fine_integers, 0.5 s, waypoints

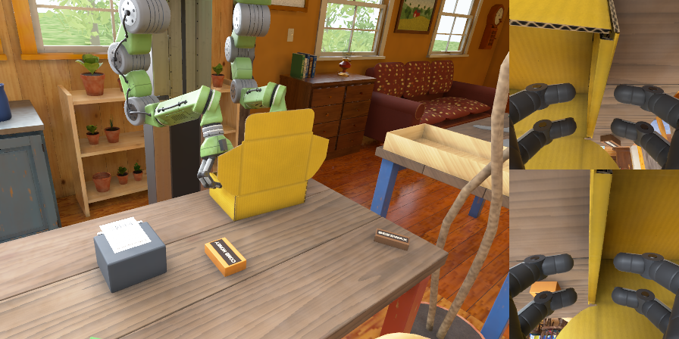R 444 -127 74, 47 -2 -88, 4 100 0, 34, tips 18 -25 131, 18 25 130, -18 24 131, -18 -25 131. L 454 117 73, 47 -2 -88, 4 100 0, 32, tips 18 24 131, 18 -24 130, -18 -24 130, -18 24 131. Base. Camera 1185 -612 538, -71 57 -41, 60 80 7
44366,-12746,7353,542,26563,-124,3356,1830,-2481,13079,1842,2475,13029,-1842,2412,13082,-1842,-2464,13067,45352,11714,7342,505,26500,-146,3212,1820,2428,13062,1842,-2385,13031,-1842,-2431,13046,-1842,2422,13063,0,0,0

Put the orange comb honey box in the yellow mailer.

44263,-12745,11734,543,26574,-124,3365,1827,-2489,13122,1842,2510,13016,-1842,2435,13087,-1842,-2509,13059,45325,11685,11743,501,26504,-150,3188,1823,2414,13013,1842,-2400,12985,-1842,-2469,12986,-1842,2450,13074,-15,-5,-3
